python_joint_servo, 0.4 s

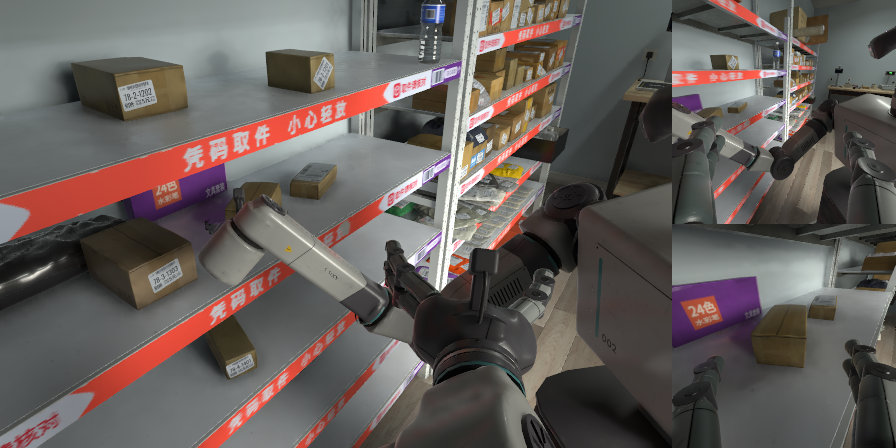R joints 68 -11 3 80 87 102 -44, 702 -407 356, -5 -96 -26, -100 5 0, 126, tips 0 -75 146, 12 74 147, -12 74 147. L joints 65 22 -17 100 -56 86 -130, 456 58 519, -34 -94 -7, -94 34 -3, 126, tips 0 75 145, 12 -74 147, -12 -74 147. Torso joints 169. Camera 638 420 774, -12 -88 -46, -99 14 -1
right.servo_j([1.186, -0.197, 0.048, 1.400, 1.525, 1.778, -0.760])
right.gripper.move(0.126)
right.move_thumb(0.000, -0.075, 0.146)
right.move_index(0.012, 0.074, 0.147)
right.move_middle(-0.012, 0.074, 0.147)
left.servo_j([1.141, 0.377, -0.294, 1.749, -0.985, 1.497, -2.262])
left.gripper.move(0.126)
left.move_thumb(0.000, 0.075, 0.145)
left.move_index(0.012, -0.074, 0.147)
left.move_middle(-0.012, -0.074, 0.147)
torso.move(0.169)

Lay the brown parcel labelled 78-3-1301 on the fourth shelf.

right.servo_j([1.186, -0.185, 0.080, 1.400, 1.545, 1.769, -0.752])
right.gripper.move(0.124)
right.move_thumb(0.000, -0.070, 0.146)
right.move_index(0.012, 0.069, 0.147)
right.move_middle(-0.012, 0.069, 0.147)
